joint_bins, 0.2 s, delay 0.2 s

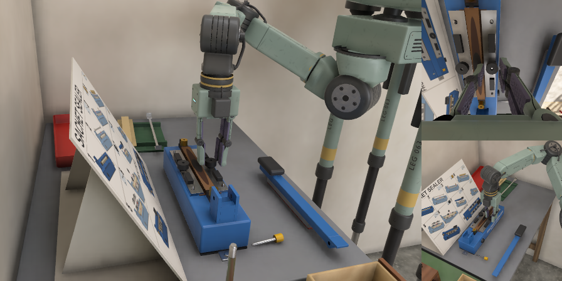R joints 65 111 -78 121 -66 89 159, 616 -2 855, -1 0 -100, -98 20 0, 29. Torso joints 538. Base. Camera 986 619 1201, -47 -79 -40, -87 48 7

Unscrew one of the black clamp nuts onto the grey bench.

125 117 134 128 123 138 43 41 128 128 128 128
